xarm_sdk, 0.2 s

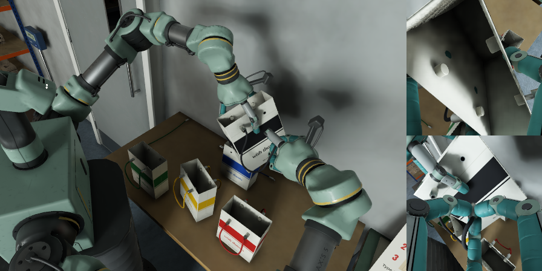R 576 -116 1365, 15 93 -35, 64 -36 -68, 6, tips 0 -12 132, 8 5 132, -10 7 133. L 566 -1 1337, 42 -20 -89, -1 -98 22, 68, tips 0 48 146, 35 -21 146, -29 -21 145. Base. Camera 224 -480 1801, 29 67 -68, 94 -35 6
right.set_servo_cartesian([576.4, -116.3, 1365.4, -117.1, -40.2, 9.1])
right.set_gripper_position(38)
right.move_thumb(0.0, -11.8, 132.3)
right.move_index(8.0, 4.7, 132.3)
right.move_middle(-10.4, 6.7, 132.5)
left.set_servo_cartesian([566.0, -1.0, 1337.1, 166.0, -24.1, 5.1])
left.set_gripper_position(404)
left.move_thumb(0.0, 48.5, 146.3)
left.move_index(35.4, -20.5, 145.8)
left.move_middle(-28.7, -21.4, 144.9)
base.move(0.0, 0.0, 0.0)

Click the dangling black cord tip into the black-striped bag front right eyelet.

right.set_servo_cartesian([581.5, -91.3, 1392.7, -117.4, -50.2, 13.3])
right.set_gripper_position(46)
right.move_thumb(0.0, 5.6, 118.9)
right.move_index(-14.0, -8.2, 110.1)
right.move_middle(12.5, -6.8, 111.1)
left.set_servo_cartesian([565.7, -1.4, 1337.5, 166.0, -24.1, 5.1])
left.set_gripper_position(316)
left.move_thumb(0.0, 36.0, 145.0)
left.move_index(33.1, -11.6, 144.8)
left.move_middle(-27.5, -15.1, 144.0)
base.move(0.1, -0.2, 0.0)
